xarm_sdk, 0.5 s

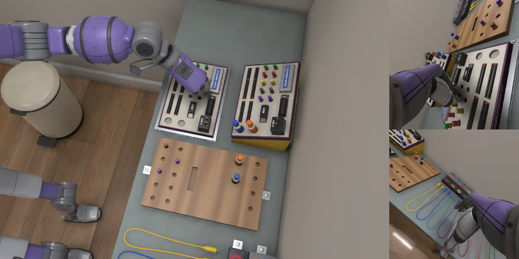R 362 -192 129, -10 0 -99, 99 0 -10, 96, tips 15 -12 123, 21 106 124, 4 106 125, -13 107 122. L 541 368 21, 32 27 -91, -74 67 -6, 0, tips 15 -36 125, 16 -57 126, 7 -44 68, -10 -41 60. Base. Camera 572 -119 914, -4 37 -93, 100 7 -2
right.set_servo_cartesian([361.6, -192.0, 129.5, -174.2, 0.1, 90.0])
right.set_gripper_position(850)
right.move_thumb(14.9, -12.0, 123.1)
right.move_index(21.1, 105.6, 124.2)
right.move_middle(3.9, 106.3, 125.3)
right.move_ring(-12.5, 106.7, 121.6)
left.set_servo_cartesian([540.7, 368.4, 20.8, -176.2, 24.6, -130.8])
left.set_gripper_position(1)
left.move_thumb(14.9, -35.6, 124.7)
left.move_index(15.7, -57.4, 126.4)
left.move_middle(6.8, -44.1, 67.5)
left.move_ring(-9.9, -41.2, 59.8)
base.move(0.0, 0.0, 0.0)

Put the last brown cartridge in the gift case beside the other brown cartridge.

right.set_servo_cartesian([361.4, -192.0, 129.7, -174.2, 0.1, 90.0])
left.set_servo_cartesian([539.5, 366.3, 33.0, -176.2, 24.6, -130.8])
left.set_gripper_position(70)
left.move_thumb(15.1, -30.5, 124.6)
left.move_index(14.8, -63.1, 125.2)
left.move_middle(6.8, -43.2, 71.6)
left.move_ring(-9.9, -40.2, 63.8)
